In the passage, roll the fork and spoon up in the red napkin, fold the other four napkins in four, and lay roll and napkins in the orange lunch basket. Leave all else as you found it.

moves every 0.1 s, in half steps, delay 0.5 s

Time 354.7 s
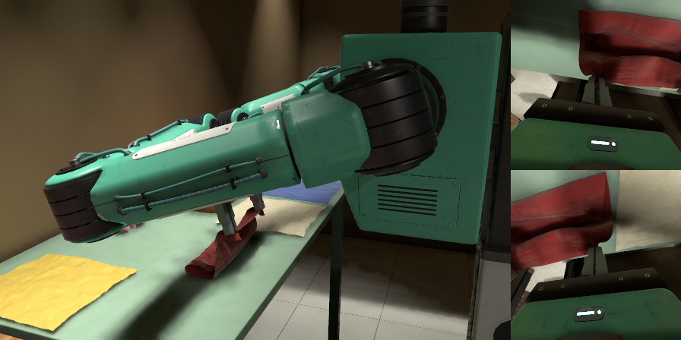C515 R503605538529595488536501593002e554536606 L488602492530595488536500593006e445555410

R470496507495500491500 L463496511496500489500
R471500508497500492500 L462500513497500492500
R471502508498500490500 L462504513497500492500
R469508509498500490500 L463510511497500492500
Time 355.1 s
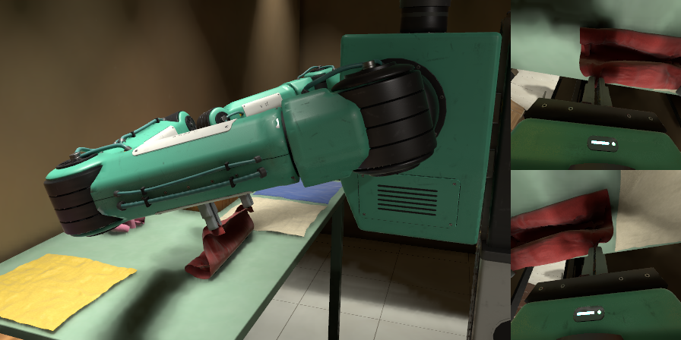C515 R495603541539591484537501593002e547536604 L478600495539591485536500593006e445554412

R470512507497498492500 L464516509497500492500
R470516507496500494500 L464520509497500492500e504490529
R471518508497500492500 L466522510497500492500e502480532
R471518508499500493500 L465524512496500494500e506488537
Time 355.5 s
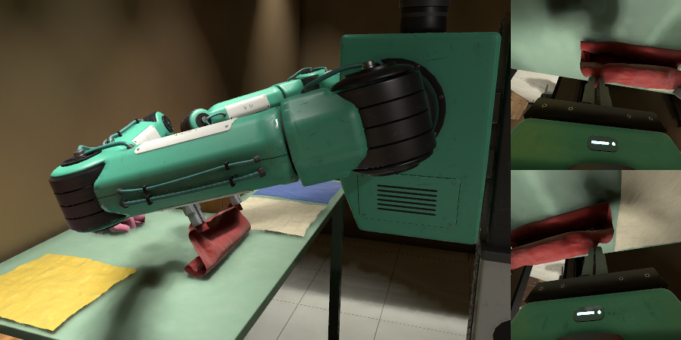C515 R489603544546587481537501593002e541537601 L469599499546587482536500593006e445553416

R471520508499500493500 L465526512496500494500
R471520510498500495500 L466526510498500495500
R469522509496500494500 L468528511498500495500
R469526509496500494500 L468530511498500495500
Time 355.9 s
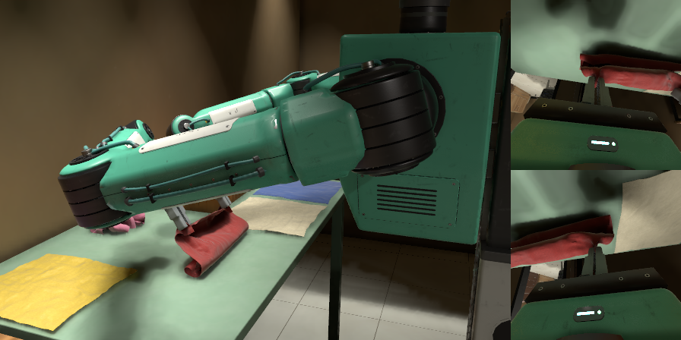C515 R482605546552583479537501593002e535539597 L461603501552583480536500593006e446553421

R471528508499500493500 L468532511496500494500
R476524508500500496500 L471528508498500495500
R481518506499498497500 L479520505500502496500
R490510502 L490510502
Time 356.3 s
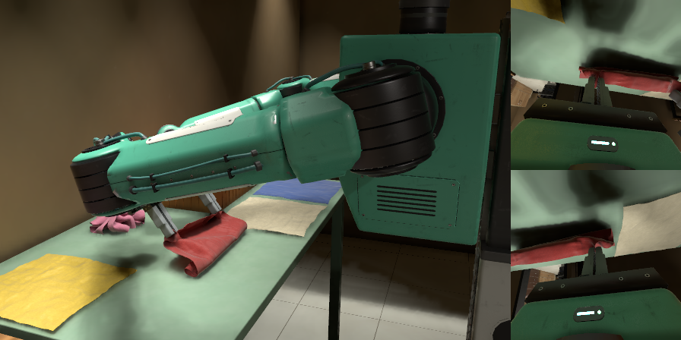C515 R476610548556580478537500593002e528543592 L454608504556580478536500593006e448552428

hold
hold
hold
hold
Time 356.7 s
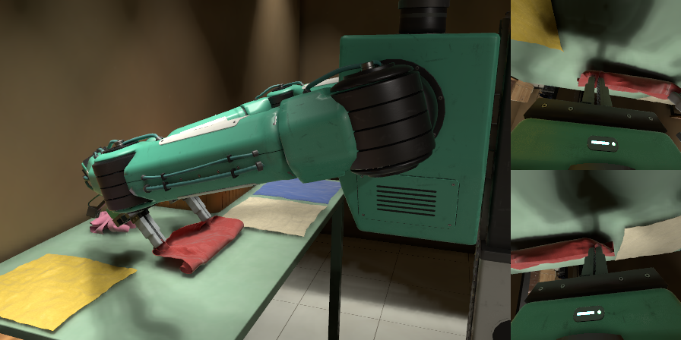C515 R469615551560576476537500593002e522547586 L447615507560576476536500593006e453555438

R493512501500502496500 L492516498501498503500
R485524504500502496510 L485532499500498504500
R488520501500500496505 L489526499
R498506499501500498504 L496508498499500502506
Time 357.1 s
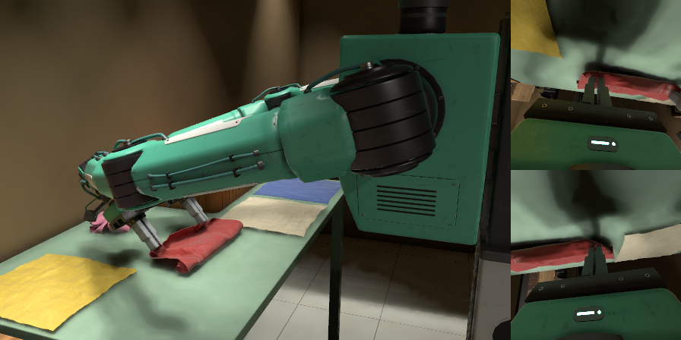C515 R467618552561576476536501593002e520548584 L445617508561575476537500593006e455555441

hold
L504496496
hold
R500498500500500500506 L502498496502500501505
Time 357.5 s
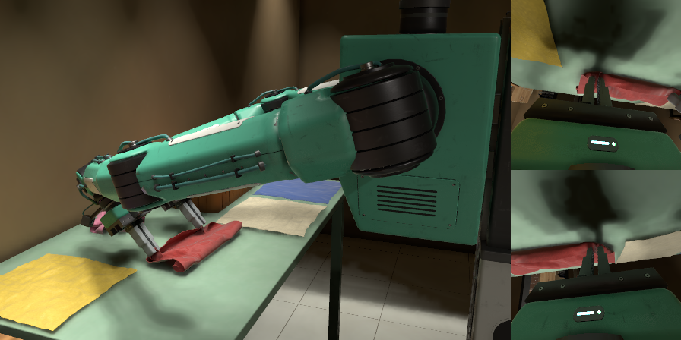C515 R465621553562574475537500593012e518549581 L442621508560576477536500593006e457556443

hold
R501496498501500503500 L500496496
R490490502505500512500 L491490500505500509500
R479484507508500520500e503478508 L481484506508500520500
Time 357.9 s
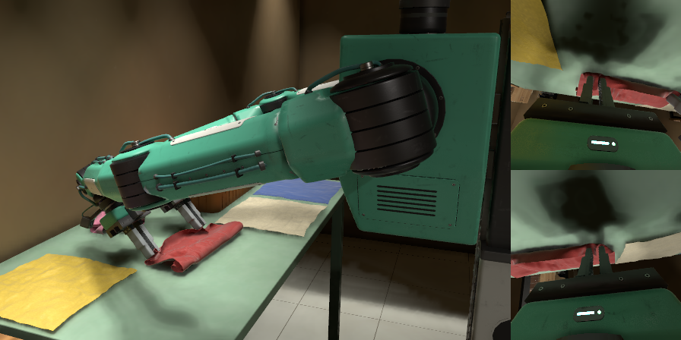C515 R465621552563574475537500593012e517550580 L442622508560577476536501593012e457556445

R482478505511502523500e507470517 L482480505509502522500
R490476502512504521504 L491478500510504521505
R498478499513508520500 L500476496514508518500
R502476496516514517507 L504474496514514516505e478478463
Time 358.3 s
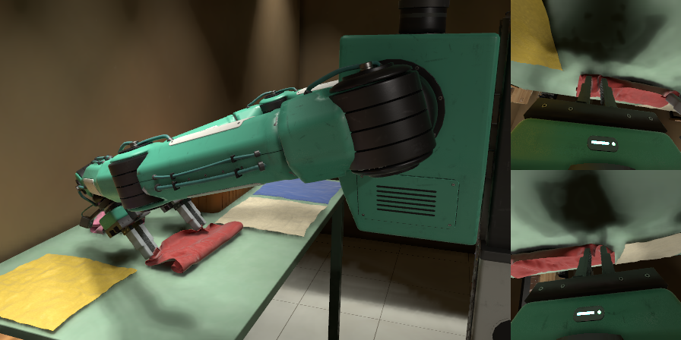C515 R464621553562575475537500593018e517550581 L441622508559577477536500593017e457556444

R504476496517522515500 L507476495516520512500
R507476495516526512506 L510478494517526511505
R509478495517528511500 L512480493515528510500
R510480494517530511505 L512480493515530510505
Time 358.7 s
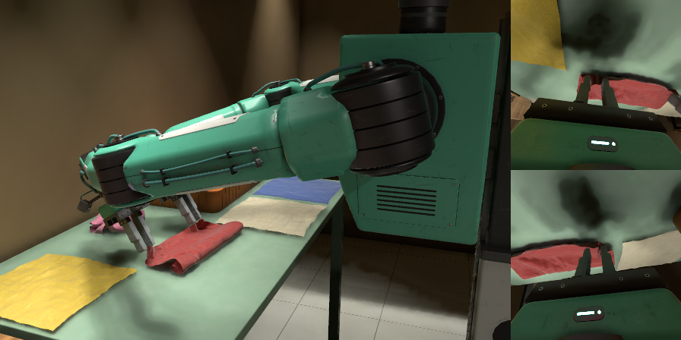C515 R461618554550584480538499592020e520544585 L438618510547586481538500593022e452553438

R512484495515530510500 L512484493514532507500
R512486493513530509500 L515486492514532507500
R512490493513530509500 L514492494513530506500
R512494490512530508506 L514494494513528506507
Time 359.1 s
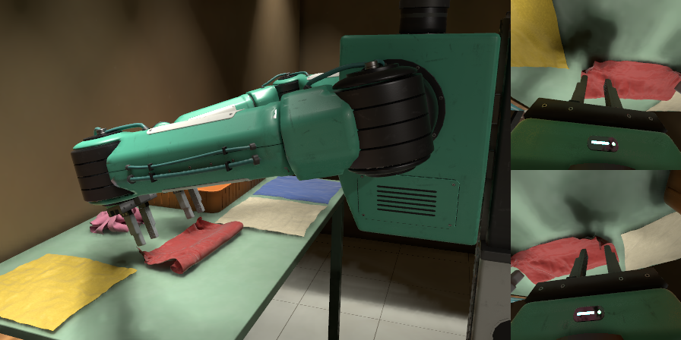C515 R462613553537592486554492584033e526539591 L440613509534593486553493584032e448549429

R513498491510530507500 L517498493510528507500e495492487
R513498491508530506500 L519498494510530507500
R516498490507532508500 L521498495510532507500
R520500487505534507506 L523500494510534507506
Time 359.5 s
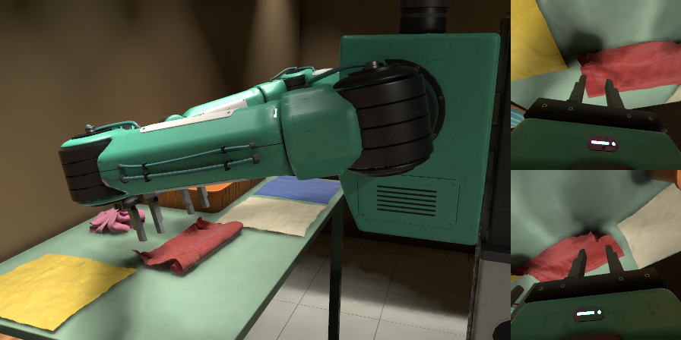C515 R464610553527596489572487568038e531536595 L443610508526596490572488569037e446547423

R520500487505534507500 L526500493508534506500
R520498487504536506500e521492512 L525498495508534506500
R520498486501536507500 L527498495508536506500
R520498486501536507505 L529498496508536506505
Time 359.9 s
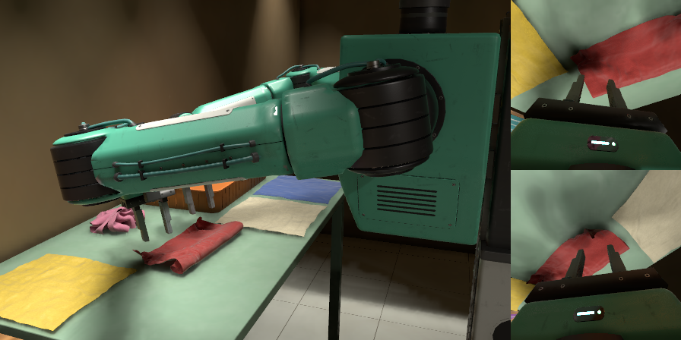C515 R466610551520598491585487552044e535535598 L445610507520598492584487553044e444545420

R520498486499536506500 L529500496506534505500
R520498486497536505500 L527500495505534507500
R520498486497534505500 L527500495504534506500e499492502
R520498486497532505507 L526498497504532504507
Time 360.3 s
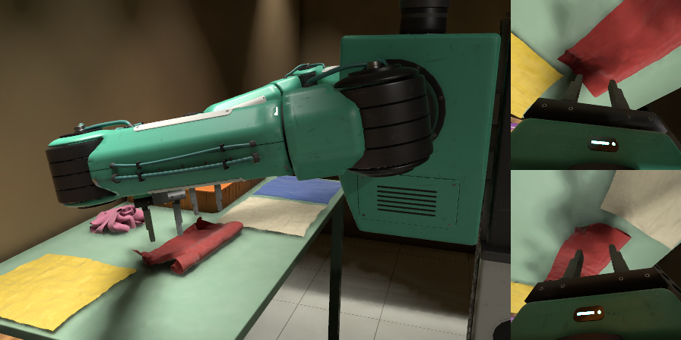C515 R470610549512599491596490527050e540534601 L451610506513599495595489529050e444546417

R518498486497530505500 L526498497504530504500
R518498486496528503500 L524500496504528506500
R515498487496524503500 L520500496502524505500
R514498489496522503500 L520498496503522504500
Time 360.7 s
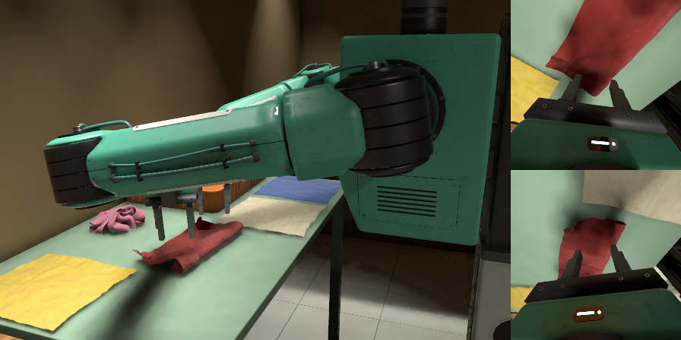C515 R475610546504599488600496497055e546534603 L457610505506600497600494499055e443545416

R512498490496518503500 L517498497503518504500
R510498494497514501500 L513498497501514503500
R507500495500508500500 L506498496499508502500
L504498497500504500500
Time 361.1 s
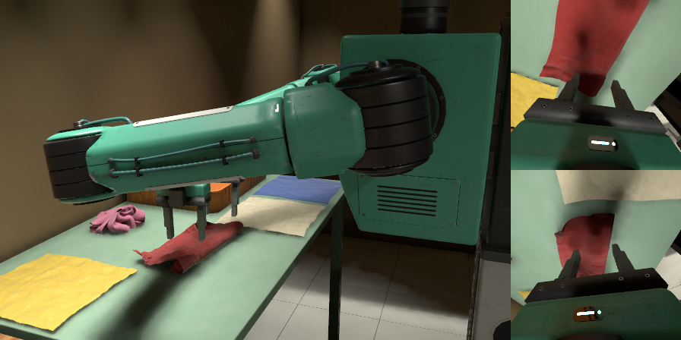C515 R478610543498599486597499478062e551535605 L462610505503600499598497479062e443544416

R501498498500500500500
hold
R502502496501502498500 L501502498
R504530493503508490500 L499528502497508492500
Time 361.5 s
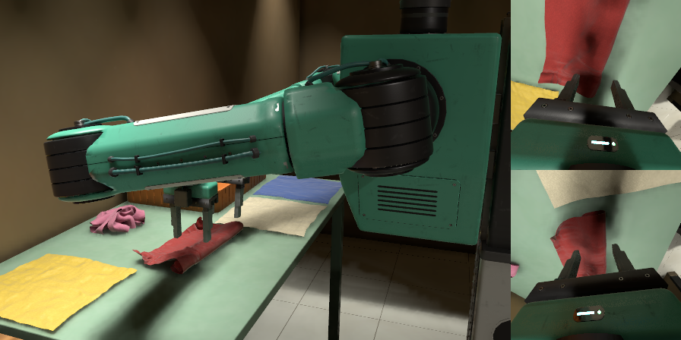C515 R481610542494599484593499464062e555535607 L465610505500600500594500465062e443544416

R504556488505512480500 L498556504496516485500
R503556490503510484500 L498558504497512487500
R502540492502506492500 L499540502498506495500e506518510
R506524496 L503524499
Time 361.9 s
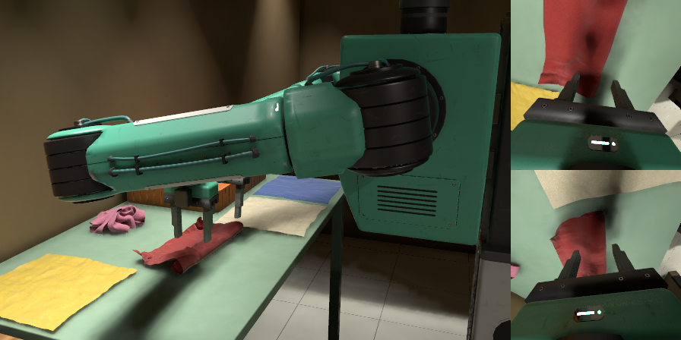C515 R481610542494599484593499463062e555536607 L465610505500600500593500464062e443544416

R505514498 L504514497
L502508496
hold
hold
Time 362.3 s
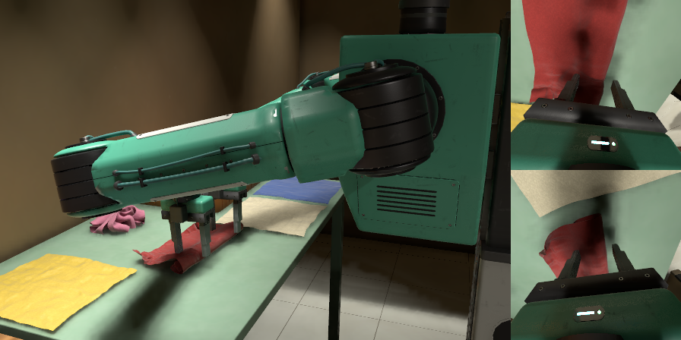C515 R481619540503599486590491457062e549540604 L465620506508600497590492457062e445550418

hold
R501498498502500501497 L502498496500500500497
hold
R502498496500500500497 L501498498500500500497
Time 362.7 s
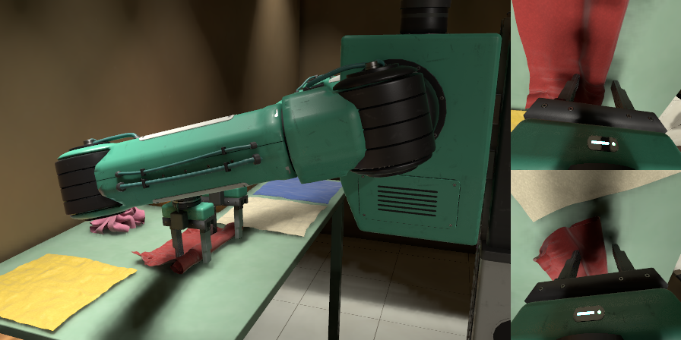C515 R482623540504599486589490456062e548542603 L465624506508600497589491456062e445551418

R502498496500500500497e493496496
R501498498500500500497 L501498498502500501497
R501498498
hold
hold
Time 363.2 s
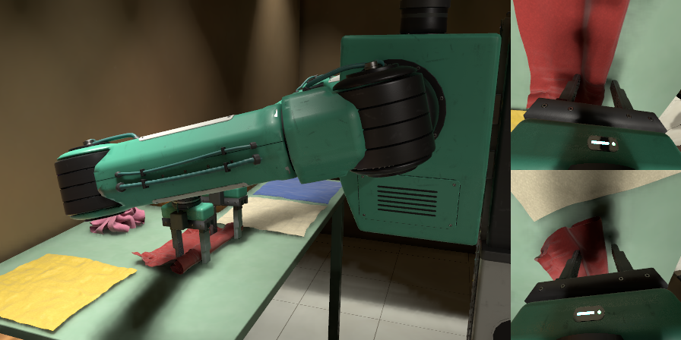C515 R482623540504599487589491456059e548542603 L465624506508600497589491456059e445551418

R501498498500500500497 L501498498500500500497
hold
R501498498500500500497 L501498498500500500497
hold
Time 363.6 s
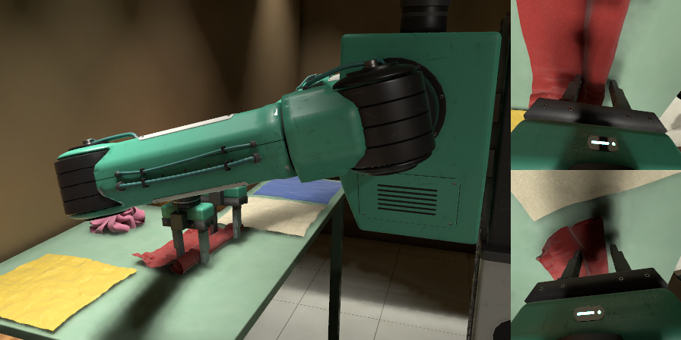C515 R482623540504599487589491456054e548541603 L465624506508600497589492456054e445551418

R501498498500500500497 L502498496500500500497
hold
R501500498500500500497 L501498498500500500497
hold
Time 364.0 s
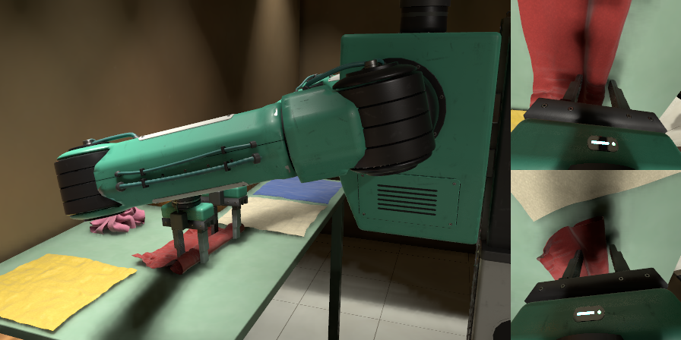C515 R482623540504599487589490456051e548541603 L465624506508600497589492456051e445551418

R502498496500500500497
R502498496
R501498498502500501497 L502500496500500500497
hold
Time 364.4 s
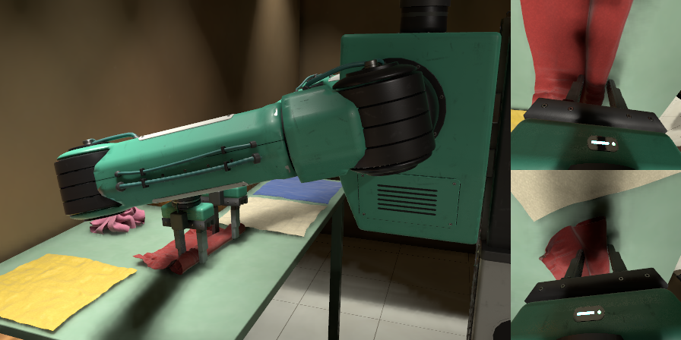C515 R481623540504599486589490456046e548541603 L465624506508600497589492456045e445551418

R501500498500500500497 L501498498500500500497
hold
R502500496500500500497 L501498498500500500497
hold
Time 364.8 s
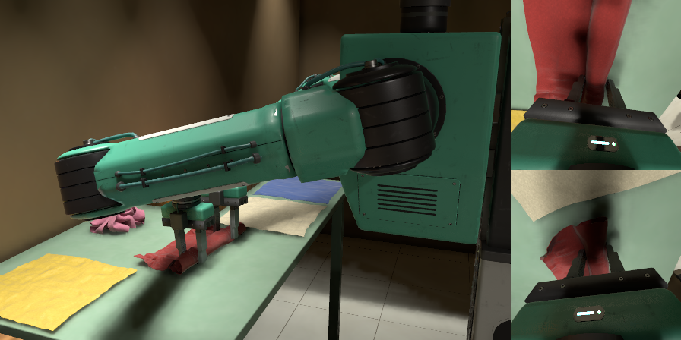C515 R482623540504599486589490456040e548541603 L465624506508600497589491456042e445551418

R501498498500500500497 L501498498502500501497
hold
L502498496500500500497
hold
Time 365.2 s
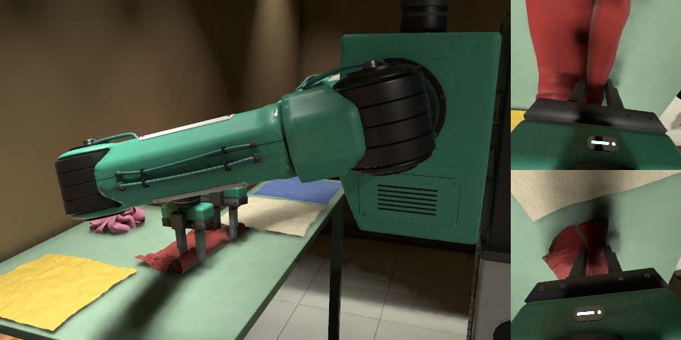C515 R481624540504599487589491456034e548541603 L465624506508600497589491456036e445551418

L501500498
hold
R501498498500500500497 L501498498500500500497
R501500498
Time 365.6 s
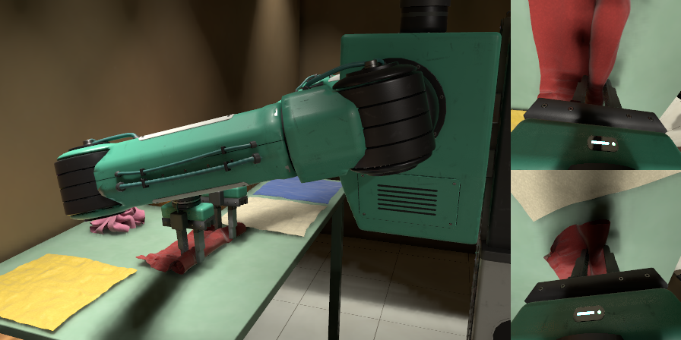C515 R481623540504599486589490456029e548541603 L465624506508600497589492456030e445551418

R501500498502500501497 L504500497500502500497
hold
R502500496500500500497 L501500498500500500497
hold
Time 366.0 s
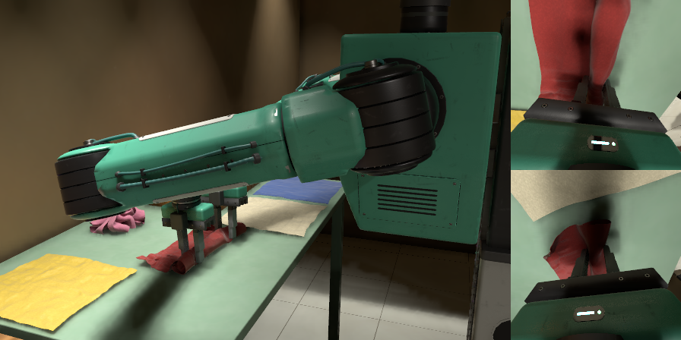C515 R482623540504599486589490456029e548541603 L465624506508600497590492456026e445551418

R501500498500500500497 L501498498500500500497
hold
R501502498502500501497 L502500496500500500497
hold
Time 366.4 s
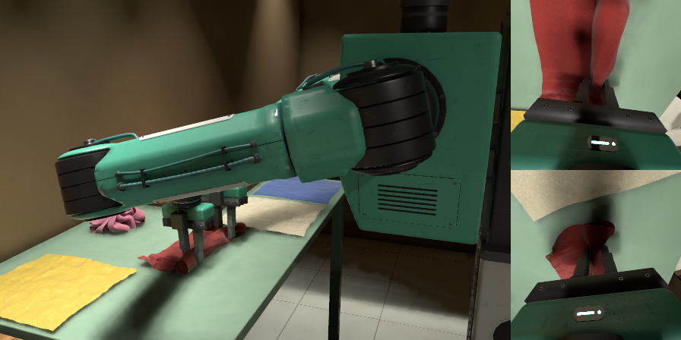C515 R481623540504599487589491456021e548541603 L465624506508600497589492456021e445551418

hold
hold
R504502497500500500497
hold
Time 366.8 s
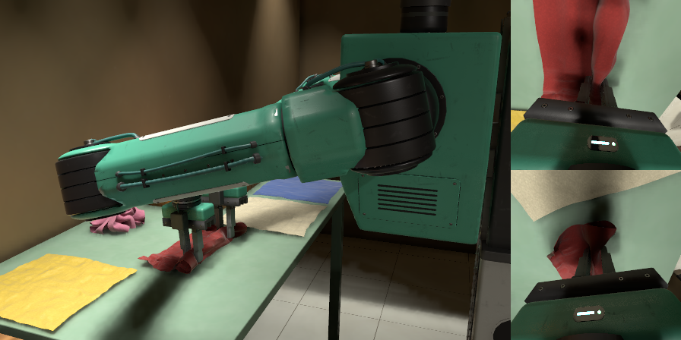C515 R481623540504599486589490456019e548541603 L465624506508600497590491456019e445551418

R501504498501498498497
R501504498
hold
hold
hold
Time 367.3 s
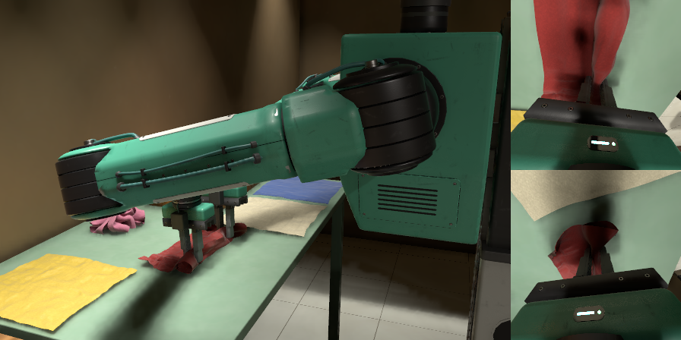C515 R481623540504599487589491456016e548541603 L465624506508600497590491457018e445551418

hold
hold
hold
hold
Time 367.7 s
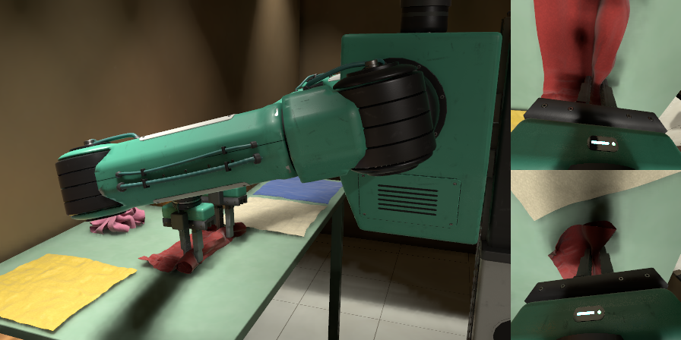C515 R481623540505599487589490456015e547541603 L465624506508600497590491457018e445551418

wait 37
R503494499504498506496 L501488498503500504496
R500482500505496512500 L500474500505498509500
R499472502505494513497 L500466500505496512500
R499468502506494514497 L502464501505496512496
R499464502506496514497 L499462502506498514500
R498462504506496514500 L498462504506498514497
R497462505506494514500 L497460505506496514500
R496462507506494514500 L497460505505496516497
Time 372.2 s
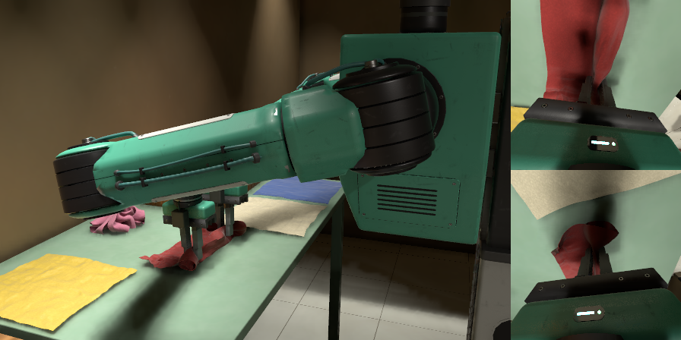C515 R481621540501599488590494457012e549540604 L465622506505600498590495457015e445550418

R495460506506494514500 L497460505505496516500
R496460507506496514500 L497462505506498514500
R496464507506496514500e513480506 L497464505506498514500e498472508
R495468506505496512500 L497468505505498513497
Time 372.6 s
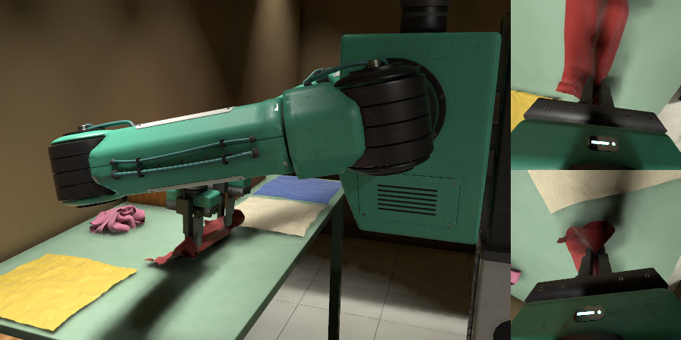C515 R480614542491599493591506459011e552537606 L465614507495600503591505459011e444545417

R497472505505496509500 L498472504504498511500
R498478504504496506500 L499478502505498509500
R500488500 L500488500
hold
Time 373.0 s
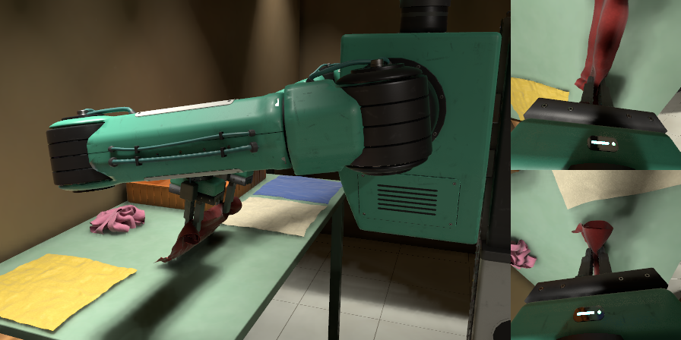C515 R479606544480598497591518462011e556534607 L464606509485599507591517462009e443540418

R501498498500498500500 L499498497
hold
R504498497
hold
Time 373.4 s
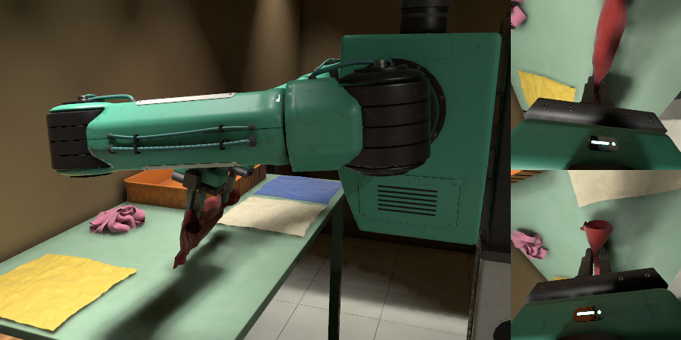C515 R478601545472596500590526464011e559531608 L464601510477597510590525464008e443536419

hold
hold
hold
hold
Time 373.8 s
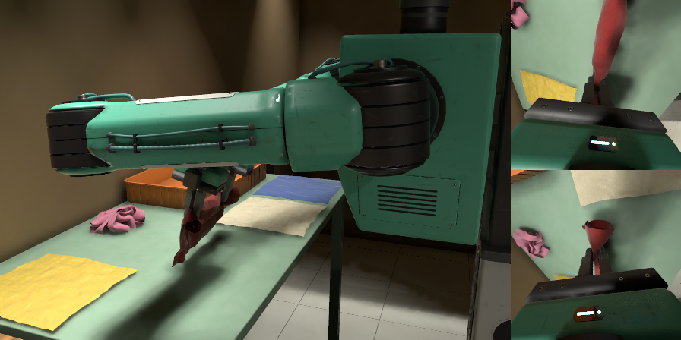C515 R478600545471596500589527464011e559531608 L464600510477597510590526464008e443535419

hold
hold
R491506505503498504500 L489506504503498508500
R478512509506498510500 L477512511505498513500
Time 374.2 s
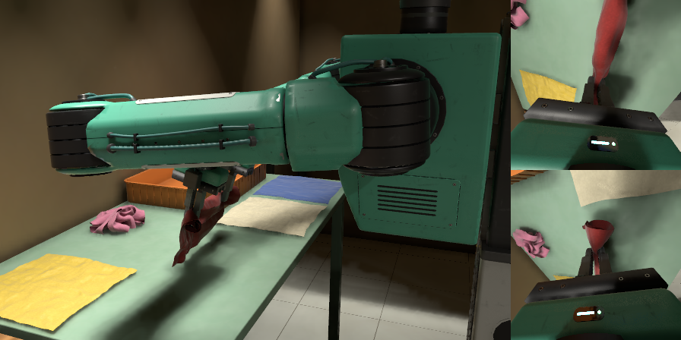C515 R478600545471596500589527464011e559531608 L464600510477597510590526464008e443535419

R471518514507498512500 L468518515505500518500
R468520515508496515500 L464520518506500519500
R466520514507496517500 L467520517508500520500
R466520514507498517500 L467520517507500521500
R466522514508498520500 L464520518509500522500
R466524514510498521500 L463520517509500522500
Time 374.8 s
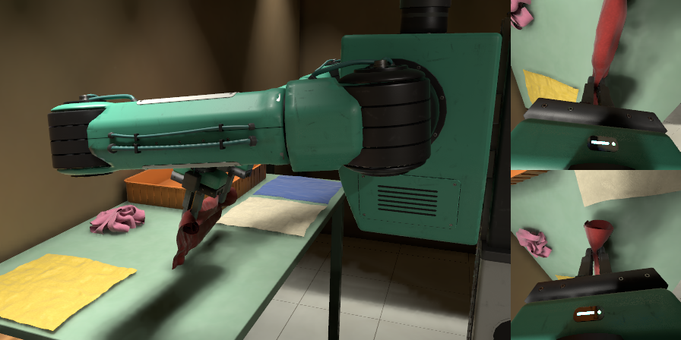C515 R476601546469595501589530465011e559532608 L462601511473596511589529465008e443536420

R463524515509498522500 L463522517511500523500e505508516
R463524515509498522500 L464522518510500525500e505508516
R468524515508498520500 L465520516509500522500
R471522513509496518500e492518494 L469518514508500520500
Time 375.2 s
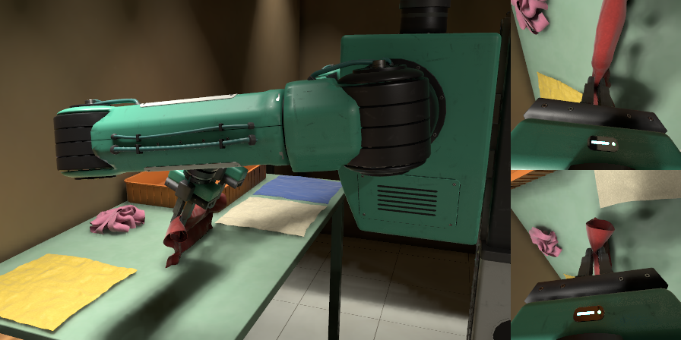C515 R468606551456590506584543467011e559535608 L454607516459590515584543467008e444538423

R475518510507498517500 L475514510506500519500
R481514506505498512500 L481510506506500514500
R490506502504498506500 L489504504503500508500
hold
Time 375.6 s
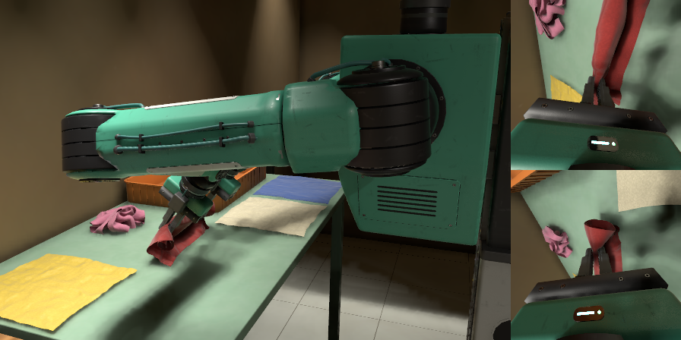C515 R460612555442581512575558470012e558541607 L446612520445581521575559471008e445540426

hold
hold
R502502496 L501500498
R501504498 L498502499
